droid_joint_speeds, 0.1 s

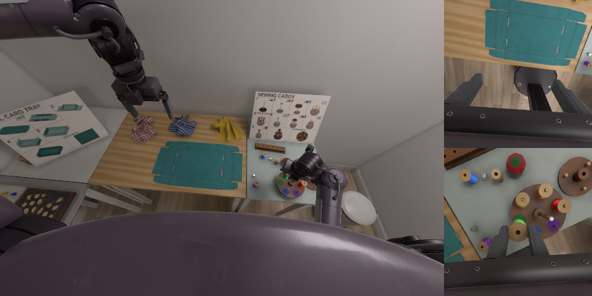R joints -13 3 19 113 -62 -84 70, 399 -298 166, 23 -10 -97, -41 -91 0, 30. L joints 139 45 -131 108 -77 30 145, 462 249 463, 0 0 -100, 0 -100 0, 110. Torso joints 875. Base. Camera 123 3 821, 52 3 -85, 5 -100 0

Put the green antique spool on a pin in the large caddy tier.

[-0.11, 0.31, -0.21, -0.10, 0.17, 0.25, 0.16, 1.00, 0.00, -0.01, 0.01, 0.00, 0.00, 0.00, 0.01, 0.00, 0.000, 0.000, 0.000, 0.00]
